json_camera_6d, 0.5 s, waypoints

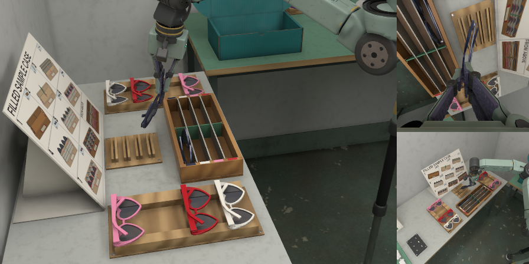R -87 -118 1227, -14 76 63, -98 -20 3, 4. Base. Camera 693, -3 -85 -52
{"arm": {"position": [-0.087, -0.118, 1.227], "rotation": [-0.150, 0.616, -0.773, -0.979, -0.200, 0.030], "gripper": 0.004}, "base": [0.000, 0.000, 0.000]}

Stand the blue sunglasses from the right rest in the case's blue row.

{"arm": {"position": [-0.066, -0.149, 1.287], "rotation": [0.262, 0.466, -0.845, -0.964, 0.167, -0.207], "gripper": 0.000}, "base": [0.000, 0.000, 0.000]}
